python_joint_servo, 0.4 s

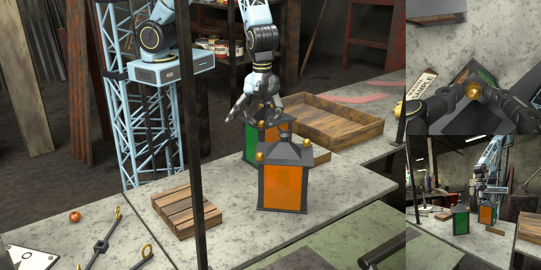R joints -17 35 -31 114 29 38 127, 648 -79 977, -1 0 -100, -93 -36 1, 24, tips 0 -24 175, 30 110 169, 0 23 178, -30 108 168. Torso joints 567. Base. Camera 1317 -1059 1486, -63 65 -42, 74 67 -6
arm.servo_j([-0.301, 0.619, -0.544, 1.989, 0.498, 0.671, 2.213])
arm.gripper.move(0.024)
arm.move_thumb(0.000, -0.024, 0.175)
arm.move_index(0.030, 0.110, 0.169)
arm.move_middle(0.000, 0.023, 0.178)
arm.move_ring(-0.030, 0.108, 0.168)
torso.move(0.567)
base.move(0.000, 0.000, 0.000)

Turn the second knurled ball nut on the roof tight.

arm.servo_j([-0.145, 0.576, -0.344, 1.991, 0.316, 0.626, 1.562])
arm.gripper.move(0.021)
arm.move_thumb(0.000, -0.022, 0.176)
arm.move_index(0.030, 0.125, 0.157)
arm.move_middle(0.000, 0.021, 0.178)
arm.move_ring(-0.030, 0.124, 0.157)
